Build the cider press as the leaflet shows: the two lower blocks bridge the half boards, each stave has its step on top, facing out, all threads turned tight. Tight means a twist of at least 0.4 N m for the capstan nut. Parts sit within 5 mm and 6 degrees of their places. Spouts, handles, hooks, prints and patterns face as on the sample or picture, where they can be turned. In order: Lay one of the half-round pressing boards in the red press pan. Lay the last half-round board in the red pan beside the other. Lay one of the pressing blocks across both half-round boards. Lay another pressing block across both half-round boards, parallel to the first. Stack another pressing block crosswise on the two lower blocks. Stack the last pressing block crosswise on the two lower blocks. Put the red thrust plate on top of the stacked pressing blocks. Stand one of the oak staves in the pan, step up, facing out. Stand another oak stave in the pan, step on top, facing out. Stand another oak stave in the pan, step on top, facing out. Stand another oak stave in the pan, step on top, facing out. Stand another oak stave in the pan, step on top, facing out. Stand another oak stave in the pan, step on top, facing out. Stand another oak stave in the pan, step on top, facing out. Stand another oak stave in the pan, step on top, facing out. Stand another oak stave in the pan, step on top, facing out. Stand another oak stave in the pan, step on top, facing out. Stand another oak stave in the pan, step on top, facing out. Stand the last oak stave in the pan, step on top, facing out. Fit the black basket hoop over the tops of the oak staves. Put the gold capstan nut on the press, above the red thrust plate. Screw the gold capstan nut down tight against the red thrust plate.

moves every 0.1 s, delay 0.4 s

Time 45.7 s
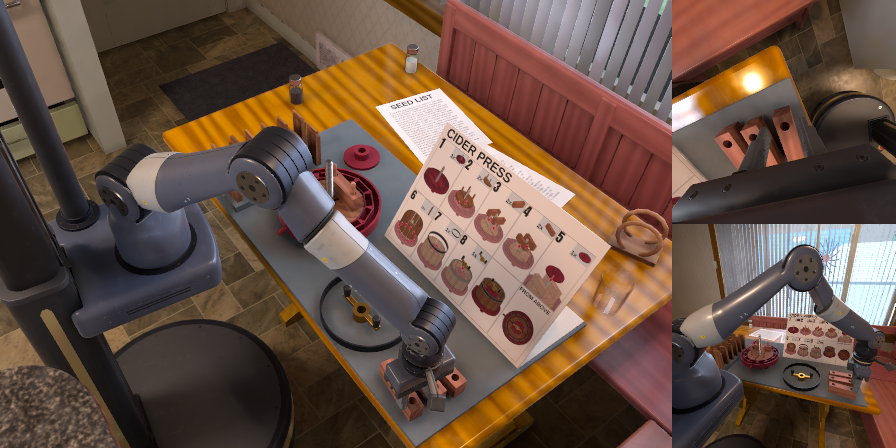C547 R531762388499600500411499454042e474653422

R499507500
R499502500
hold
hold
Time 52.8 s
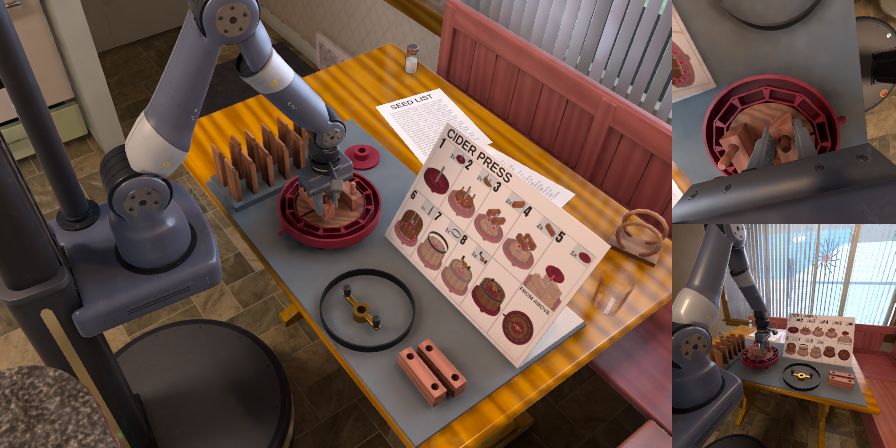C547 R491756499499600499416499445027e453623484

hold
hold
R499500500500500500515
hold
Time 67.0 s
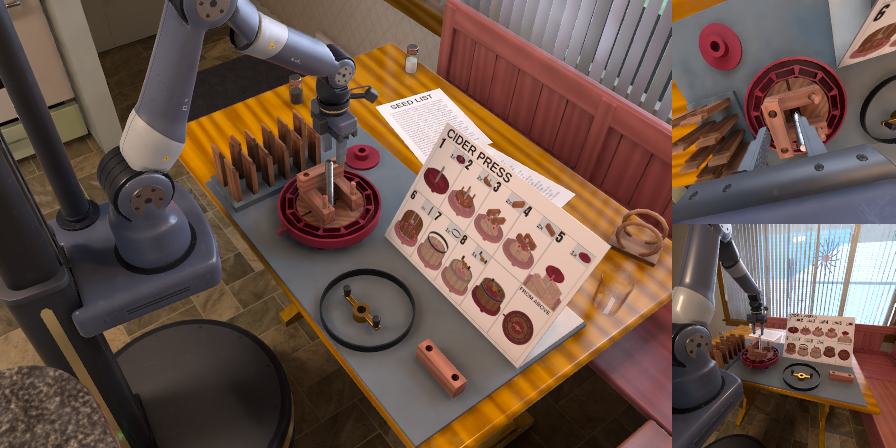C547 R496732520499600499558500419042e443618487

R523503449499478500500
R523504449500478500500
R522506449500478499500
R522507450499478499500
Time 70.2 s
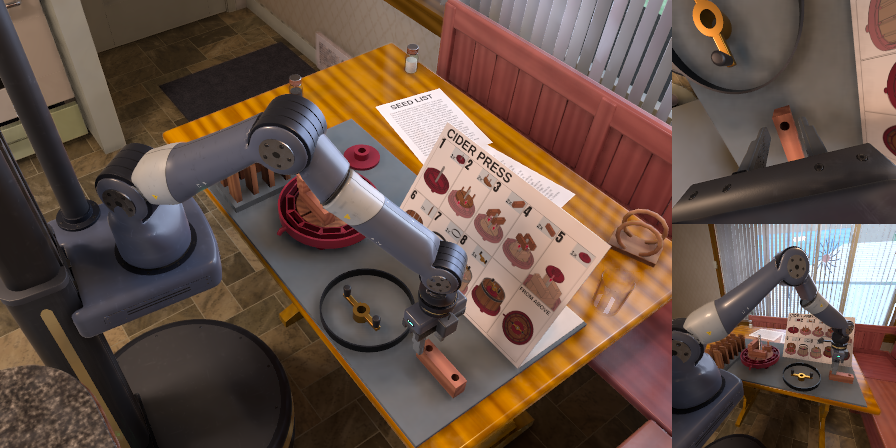C547 R541762416499600500583501556042e479650438

R499512500
R499507501
R500503500
hold
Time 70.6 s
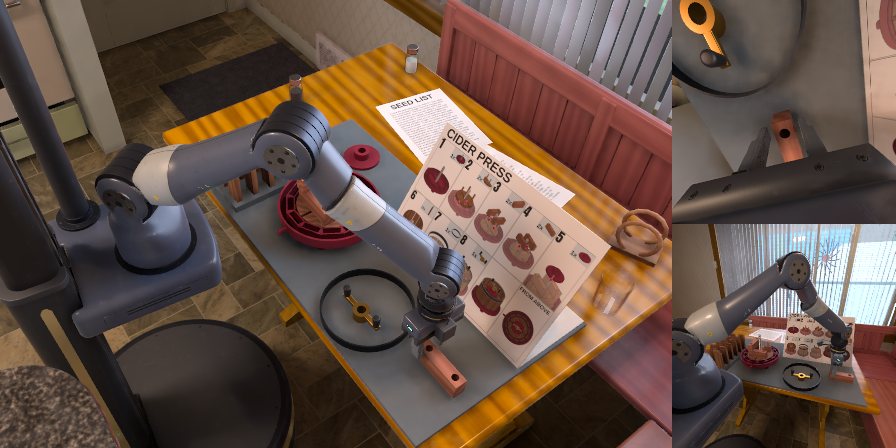C547 R540767417499600500583501556042e481653438

R499499500
hold
R499499500500499500476
hold
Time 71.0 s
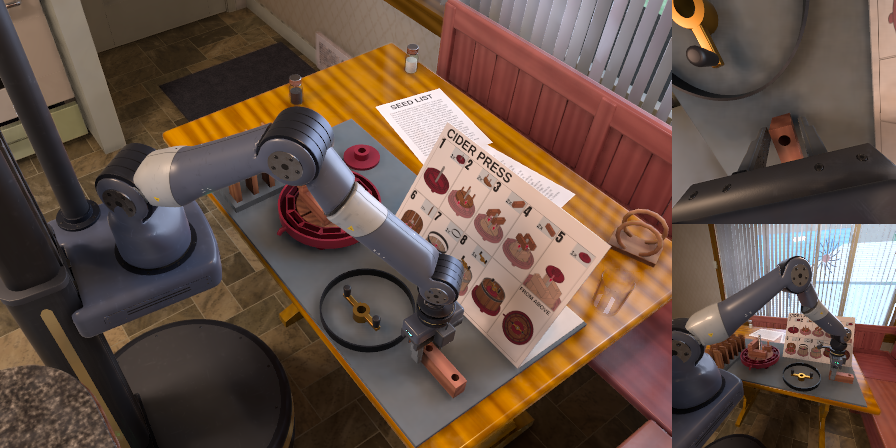C547 R541771417499600500583501556042e482655437

hold
hold
hold
hold
R499492501
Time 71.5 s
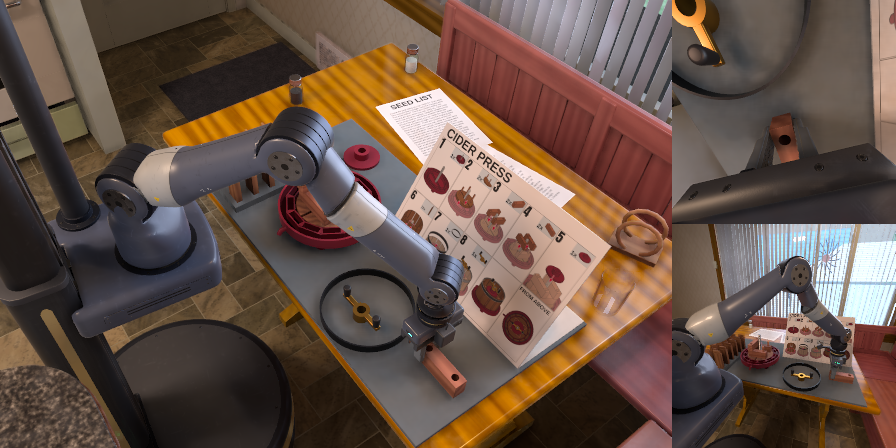C547 R540770417499600500582501557028e482655437

R499483503499501500500
R497472509499503500500
R493465517500506500500
R489463526500513500500
R486466534500519500500
R485470540500522500500
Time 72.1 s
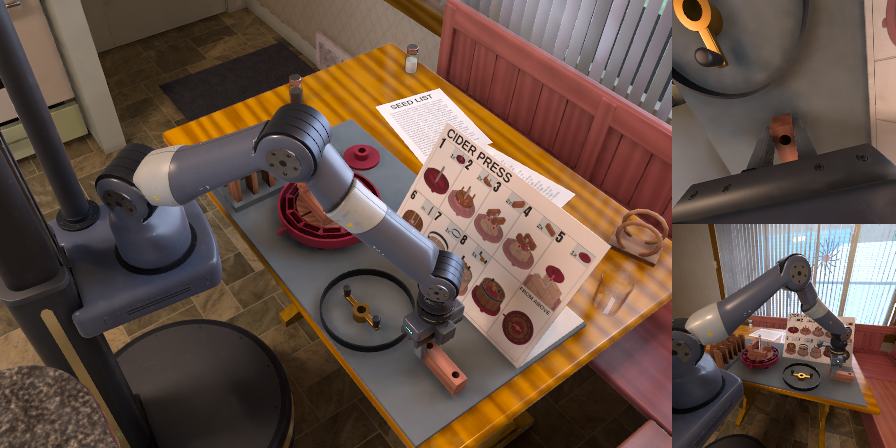C547 R540766418499600500583501556027e480650439

R484473543500523500500
R483478545500523500500
R482481547501524500500
R482483548501524500500
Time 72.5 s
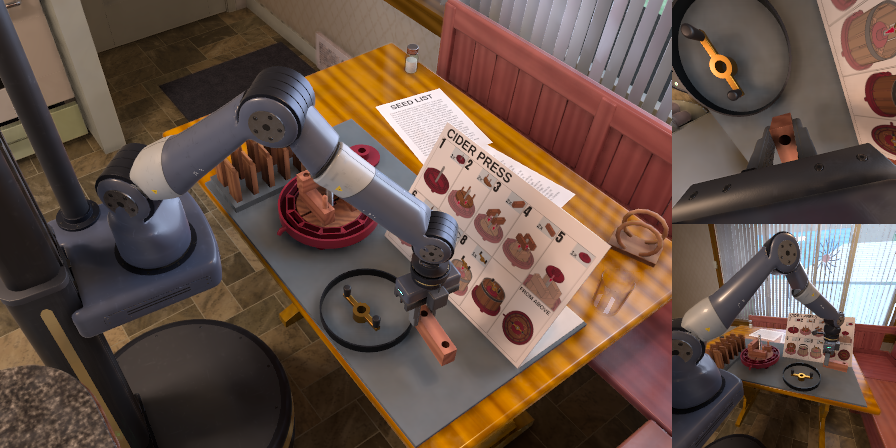C547 R537753428499600499592501540027e474640445

R482485548500524501500
R482488548500524501500
R481490548500524500500
R481491550501524500500
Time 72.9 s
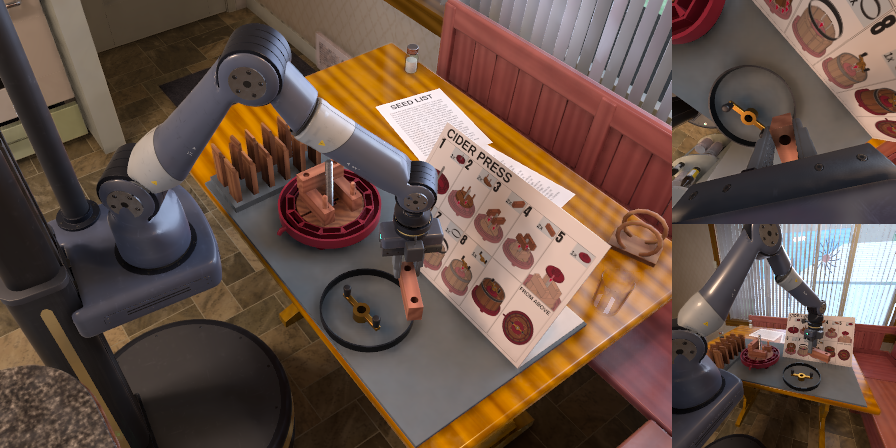C547 R530743447500600499600500506027e466630456

R482492549501524500500
R482494549500525500500
R481496549500524500500
R481497550501524500500
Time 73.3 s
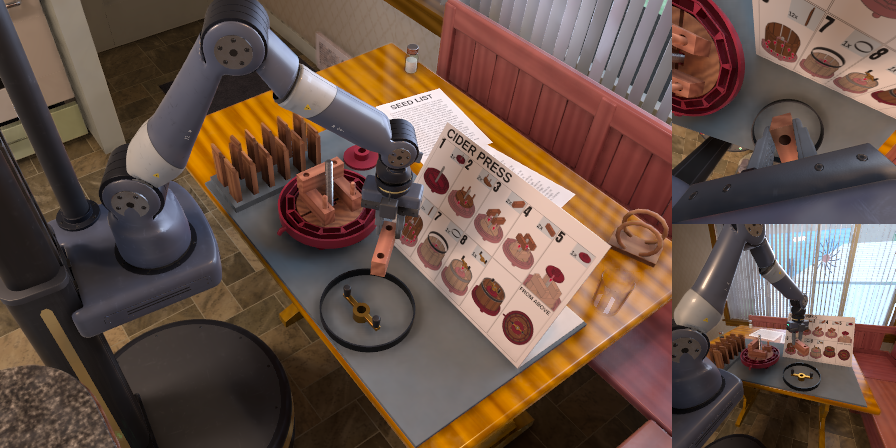C547 R522737469499600499595501470027e459624466

R482498549501523500500
R484502543500517500500
R486506535500511500500
R491509522501506501500
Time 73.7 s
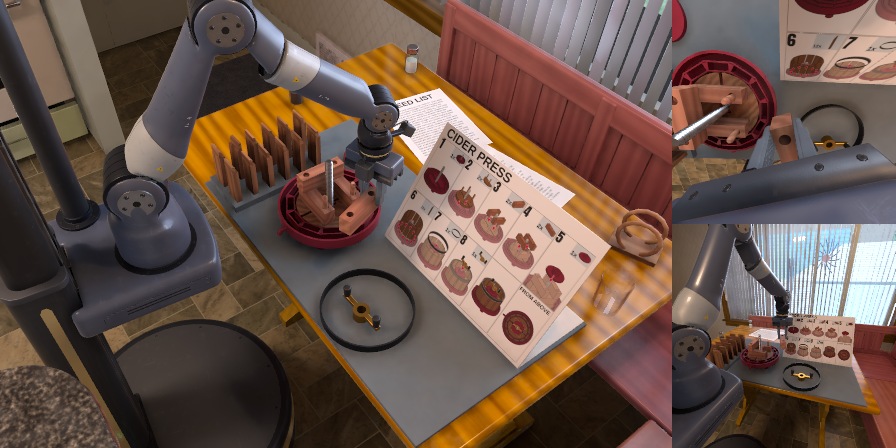C547 R514735490499600499578500438027e453621475

R496508510
R499505503
hold
R499499499
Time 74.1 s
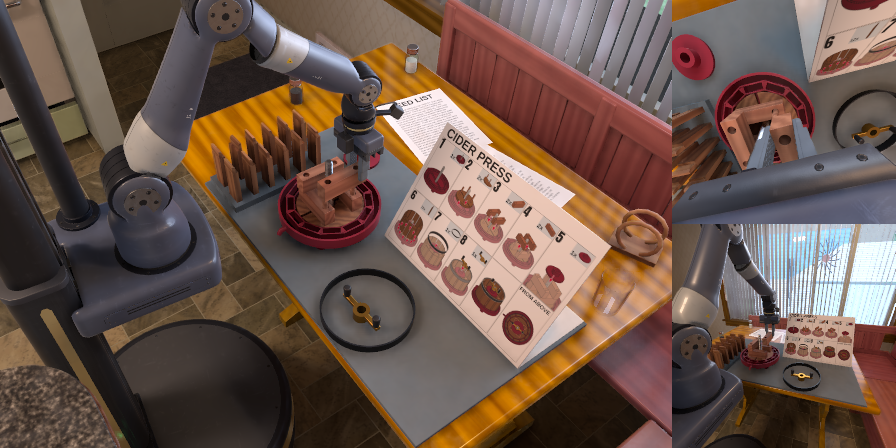C547 R508736509499600499560499420027e451621484

hold
hold
hold
hold
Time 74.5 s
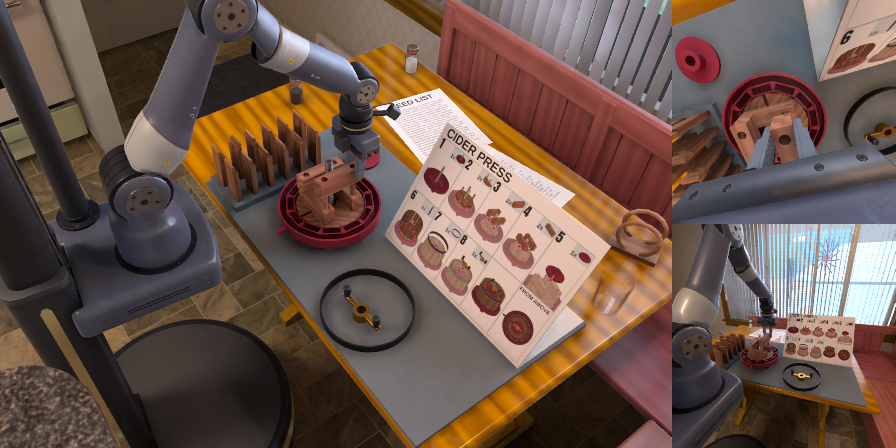C547 R507739512499600500558501419027e452622486

R500500498
hold
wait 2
R500500499
R500502499
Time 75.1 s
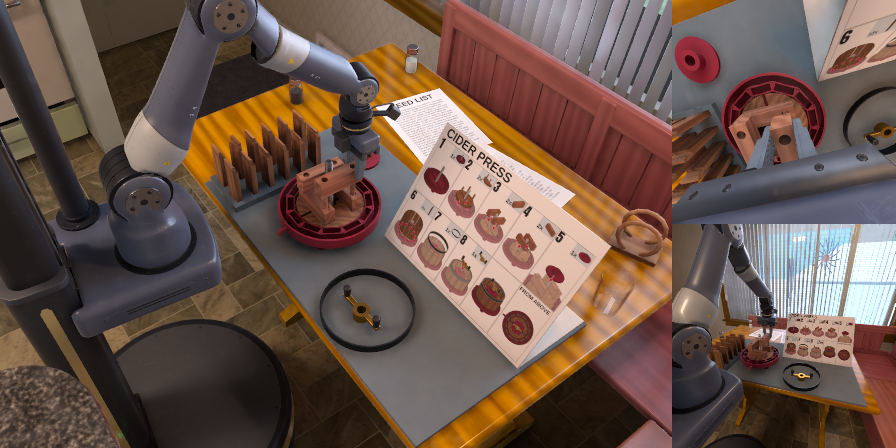C547 R507739512499600500558501419027e452622485

R500504499
R500505499
R500505499
R499505499
R499505499
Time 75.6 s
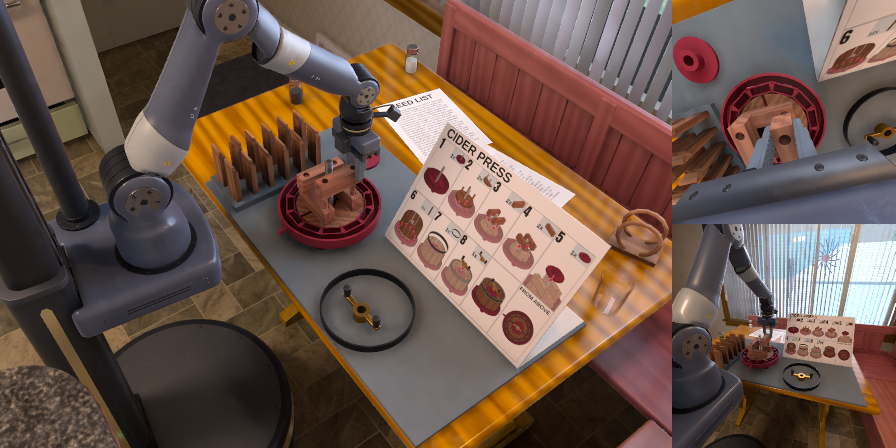C547 R507739512499600500558501419027e452623486

hold
hold
hold
R500508500
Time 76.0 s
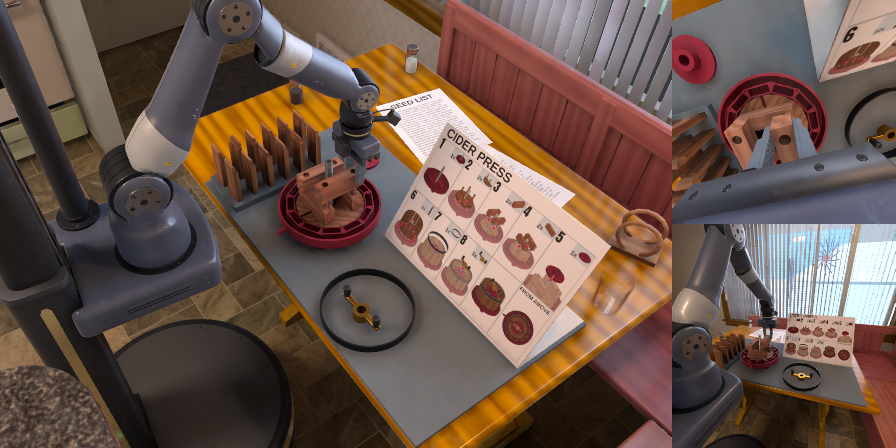C547 R507742512499600500558501419027e454624486

R500516500
R499516500
R499511499
hold
hold
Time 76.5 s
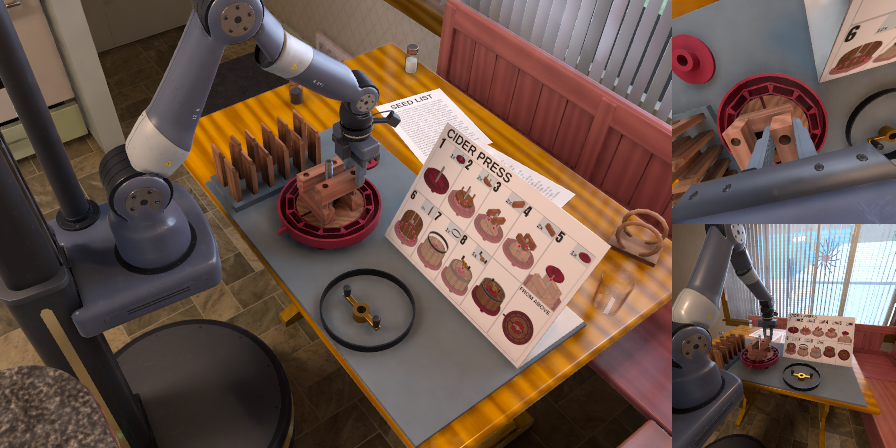C547 R507744512499600500558501419027e455625487

hold
R499500499500500500515
hold
hold
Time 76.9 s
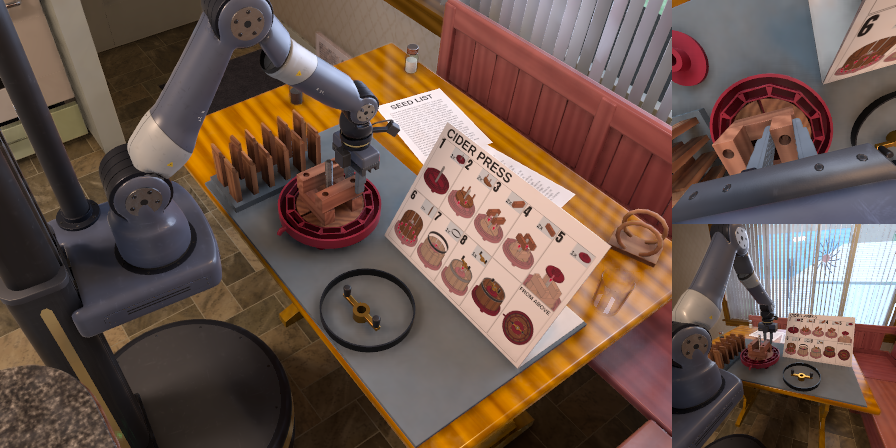C547 R507749512499600500558501419027e458627488

hold
hold
hold
R500492500500500499512
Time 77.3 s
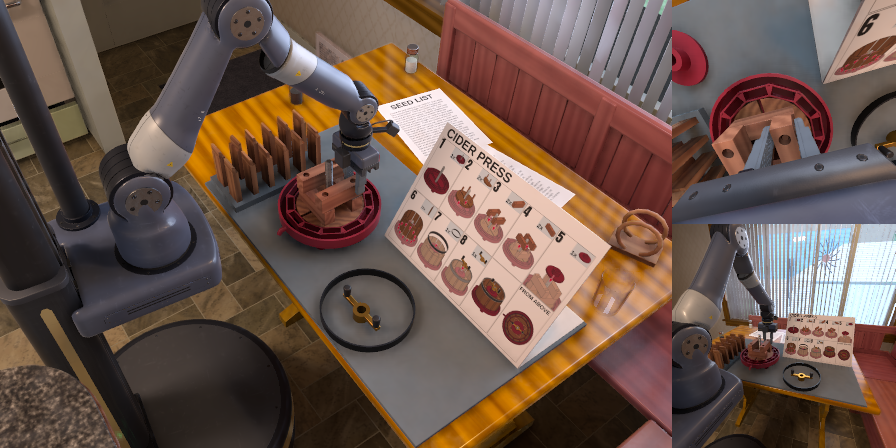C547 R507749512499600500558500419036e458627488

R500485500
R500480502
R501480507
R503483521500501500500
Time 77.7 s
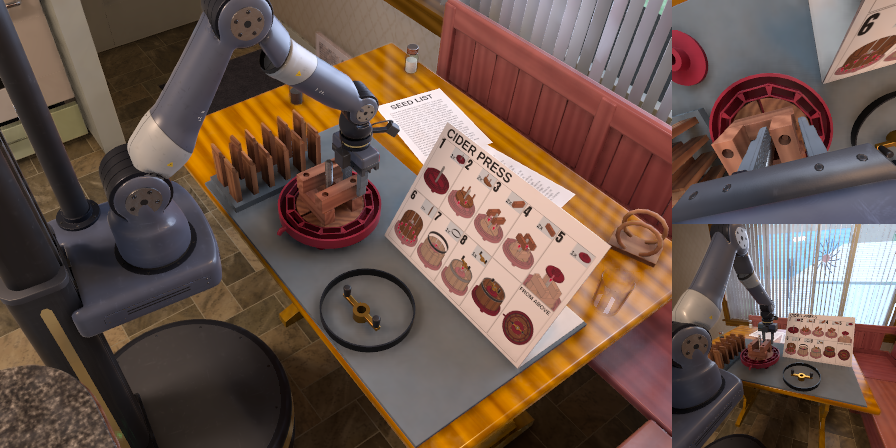C547 R507749512499600500558500419047e458627488

R506488536500502500500
R508496546500504500500
R507502551500505500500
R506508552500505500500
